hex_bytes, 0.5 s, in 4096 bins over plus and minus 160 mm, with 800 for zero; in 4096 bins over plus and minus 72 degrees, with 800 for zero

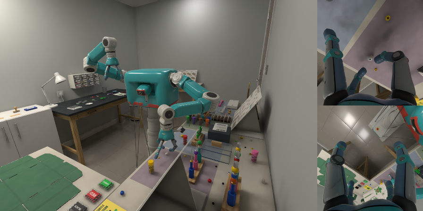R -301 99 1012, 0 100 0, 85 0 -53, 126, tips 0 -73 123, 72 0 123, 0 72 123, -72 0 123. L 23 464 693, -1 100 0, 81 0 -59, 28, tips 0 21 111, 90 0 114, 0 -21 111, -96 0 109. Base. Camera 496, -1 29 96, 100 5 0

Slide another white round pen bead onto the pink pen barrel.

8008008008008008000008008008008008008008008008008008008007FB7F696D800800800C69800800800800800800800800800800800800800800800
